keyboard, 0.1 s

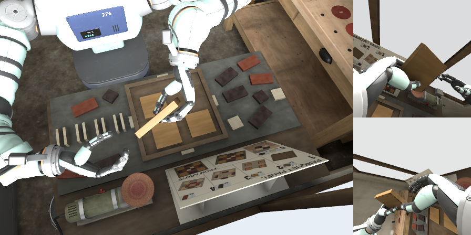R -112 461 143, 77 -25 59, 63 49 -61, 37, tips 13 15 105, 20 64 105, 6 64 106. L -18 461 214, -69 47 -55, -71 -31 64, 9, tips 13 -26 105, 20 -48 105, 5 -48 106. Base. Camera 861, 3 91 41, 100 -3 0

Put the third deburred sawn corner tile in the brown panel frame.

R> a15 f13 w2 k3 q3 j3 L> a5 f12 s9 i1 e3 l5 x9
